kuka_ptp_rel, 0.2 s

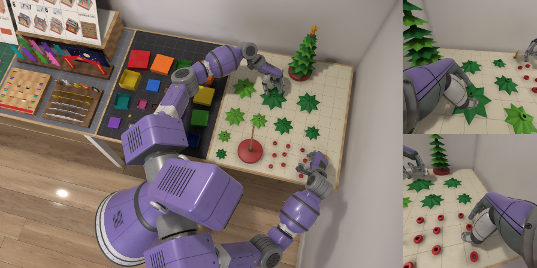R joints 76 9 -41 72 55 -65 12, 594 73 36, -24 39 -89, 86 51 -1, 22, tips 15 21 124, 15 73 125, 6 43 74, -10 40 67. L joints 71 57 -33 57 108 -65 -22, 571 393 51, -9 -56 -82, -99 17 0, 21, tips 15 -21 124, 15 -72 125, 6 -43 74, -10 -40 66. Torso joints 392. Base. Camera 191 -259 1437, 2 37 -93, 96 -25 -8

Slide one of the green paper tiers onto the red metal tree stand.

R: PTP_REL {A1 0.37, A2 -0.53, A3 0.01, A4 -1.31, A5 0.11, A6 0.39, A7 -0.64}
R: GRIP(22.1)
